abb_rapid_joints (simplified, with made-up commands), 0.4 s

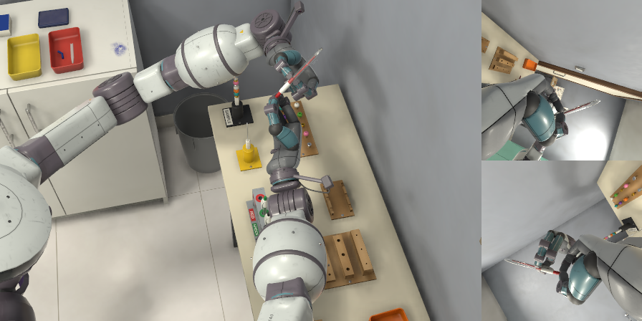R joints 144 26 -117 98 -96 -44 -8, 766 185 1186, -18 59 78, 50 74 -45, 0, tips 24 49 133, 28 65 135, 9 56 79. L joints 104 40 -40 73 -27 78 -103, 807 170 1228, -49 -67 56, -39 74 54, 0, tips 24 -44 133, 28 -67 136, 9 -55 81. Torso joints 278. Base. Camera 416 -693 2241, 17 56 -81, 94 -34 -3
T_ROB_R: MoveAbsJ [143.7,26.0,-116.9,98.2,-95.8,-43.6,-7.8], v10, fine, tool0;
T_ROB_R: g_MoveTo 0.0;
T_ROB_R: Set_thumb [24.0,49.3,132.6];
T_ROB_R: Set_index [28.4,64.7,134.9];
T_ROB_R: Set_middle [8.9,55.6,78.8];
T_ROB_L: MoveAbsJ [104.3,40.1,-39.5,73.3,-27.5,78.4,-102.7], v10, fine, tool0;
T_ROB_L: g_MoveTo 0.0;
T_ROB_L: Set_thumb [24.2,-44.4,133.1];
T_ROB_L: Set_index [27.6,-67.5,135.6];
T_ROB_L: Set_middle [8.8,-55.2,81.2];
Set_torso [278.3];
Set_base [0.0,0.0,0.0];

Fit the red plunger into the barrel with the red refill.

T_ROB_R: MoveAbsJ [142.9,26.3,-116.0,99.7,-93.8,-43.4,-6.8], v20, fine, tool0;
T_ROB_R: g_MoveTo 0.1;
T_ROB_R: Set_thumb [25.0,50.3,132.6];
T_ROB_R: Set_index [28.4,63.7,134.8];
T_ROB_R: Set_middle [8.9,55.1,79.5];
T_ROB_L: MoveAbsJ [103.5,41.7,-40.1,75.4,-27.1,76.9,-99.3], v30, fine, tool0;
T_ROB_L: Set_thumb [24.5,-47.2,131.4];
T_ROB_L: Set_index [28.3,-64.5,133.9];
T_ROB_L: Set_middle [8.8,-54.7,81.5];
Set_base [0.1,0.0,0.0];
